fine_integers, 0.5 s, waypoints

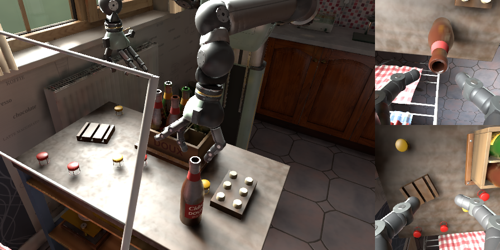R 481 -298 270, 0 5 -100, -1 100 5, 45, tips 0 -32 145, 23 103 129, 0 31 146, -23 102 129. L 743 165 264, 15 -5 -99, 0 100 -5, 46, tips 0 33 144, 23 -102 130, 0 -31 146, -23 -99 132. Base. Camera 1217 378 702, -73 -37 -57, -48 87 5
48138,-29762,27044,172,-31369,-757,4512,0,-3232,14502,2303,10285,12884,0,3051,14629,-2303,10233,12923,74325,16473,26445,-50,29925,-731,4640,0,3311,14433,2303,-10155,13019,0,-3099,14620,-2303,-9923,13215,0,0,0

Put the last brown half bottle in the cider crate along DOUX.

48136,-29789,27042,172,-31372,-743,4592,0,-3273,14508,2303,10302,12869,0,3084,14636,-2303,10240,12915,74215,16403,24628,-51,29866,-805,3555,0,2650,14433,2303,-10298,12882,0,-2391,14621,-2303,-10223,12915,7,-18,-4
